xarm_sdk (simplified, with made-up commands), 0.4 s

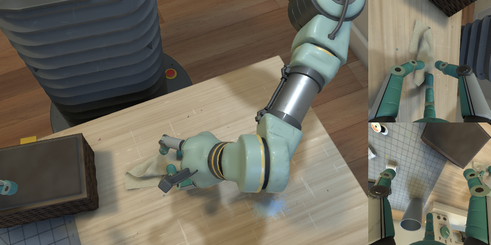R 593 -145 229, 0 0 -100, 0 100 0, 142, tips 0 -82 147, 71 41 147, -71 41 147. L 453 120 24, -44 -47 -76, -52 -56 64, 26, tips 0 21 147, 18 -10 146, -18 -10 146. Camera 705 99 691, -43 8 -90, 22 97 -2
right.set_servo_cartesian([592.7, -145.1, 229.1, -179.9, 0.0, -179.9])
right.set_gripper_position(850)
right.move_thumb(0.0, -81.8, 146.7)
right.move_index(70.7, 40.8, 146.8)
right.move_middle(-70.7, 40.8, 146.8)
left.set_servo_cartesian([453.4, 120.4, 23.6, 139.9, 0.1, -43.4])
left.set_gripper_position(155)
left.move_thumb(0.0, 21.4, 146.5)
left.move_index(18.0, -10.4, 146.4)
left.move_middle(-18.0, -10.4, 146.4)

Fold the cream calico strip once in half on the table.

right.set_servo_cartesian([592.8, -145.1, 229.0, -179.9, 0.1, -179.8])
left.set_servo_cartesian([453.4, 120.1, 11.2, 139.9, 0.1, -43.4])
left.set_gripper_position(159)
left.move_thumb(0.0, 21.2, 146.7)
left.move_index(18.4, -10.5, 146.5)
left.move_middle(-18.3, -10.5, 146.5)
